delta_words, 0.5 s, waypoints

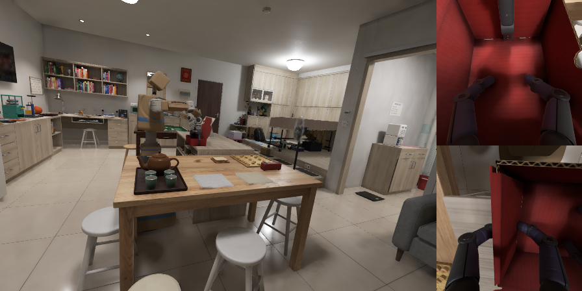R -175 359 1832, 4 100 -9, -37 10 92, 23, tips 0 -20 145, 0 20 145. L -219 368 1945, 24 75 -61, -93 0 -37, 54, tips 0 36 146, 0 -35 147. Base. Camera 386, 2 19 98, 100 -9 0

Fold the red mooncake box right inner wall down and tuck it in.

R right 3 up 3 near 6 tipaway 16 tipleft 7 close 18t500516495i500478493 L left 2 down 15 away 2 tipaway 1 open 5t500495500i500491502 B500500500
